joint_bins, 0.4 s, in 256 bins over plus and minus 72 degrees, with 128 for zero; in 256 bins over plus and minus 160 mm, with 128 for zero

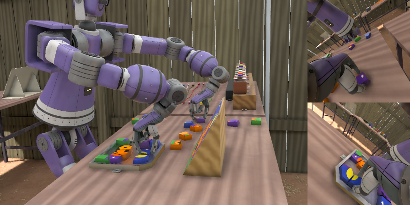R joints 99 31 -101 79 100 -103 -150, 427 -184 879, 0 0 -100, -94 -34 0, 16, tips 15 25 124, 15 68 125, 6 45 63, -10 43 56. L joints 100 54 -106 70 121 -89 -135, 416 335 866, 0 0 -100, 80 59 0, 22, tips 15 -21 124, 16 -73 125, 6 -44 74, -10 -40 66. Torso joints 469. Base. Camera 976 -1073 1252, -49 85 -20, 87 49 -6

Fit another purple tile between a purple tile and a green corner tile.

127 128 128 127 128 128 128 48 127 119 130 127 137 130 128 128 128 128 128 128 128 127 128 127 128 128 128 4 128 127 128 128 130 127 128 128 128 128 128 127 128 128 128 128
